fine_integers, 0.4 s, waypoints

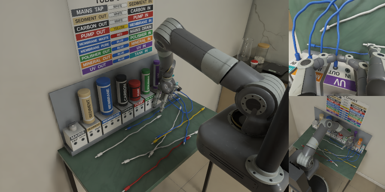R 660 -217 935, 8 -16 -98, -12 98 -17, 0, tips 0 -13 159, 30 101 174, 0 8 161, -30 94 176. Base. Camera -140 623 1715, 65 -53 -55, -63 -78 0
66021,-21710,93471,-1927,30498,-2593,0,0,-1310,15932,3034,10064,17427,0,796,16090,-3034,9397,17649,0,0,0

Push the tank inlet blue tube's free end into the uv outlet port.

66544,-21529,93586,-2013,30238,-2558,0,0,500,14708,3034,10030,17445,0,-1816,14164,-3034,9402,17643,23,0,8
